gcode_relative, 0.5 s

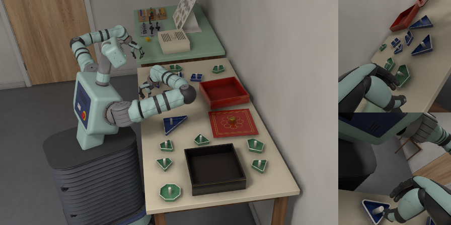R 357 45 875, 0 0 -100, -51 86 0, 25, tips 13 21 104, 18 58 105, 4 59 105. L 498 475 914, -1 0 -100, -84 55 1, 22, tips 13 -22 104, 18 -57 105, 4 -56 105. Base. Camera -230 -1526 1924, 34 75 -57, 88 -46 -7

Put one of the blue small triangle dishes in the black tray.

T1 G91 G1 X0.4 Y0.4 Z-8.3 A0.0 B0.0 C0.0 S15.6
T1 M100 (thumb) 0.2 6.7 -0.6
T1 M100 (index) 0.0 -6.2 -0.5
T1 M100 (middle) 0.0 -5.9 0.6
T2 G91 G1 X-0.3 Y-0.1 Z0.3 A0.0 B0.0 C0.0 S21.9
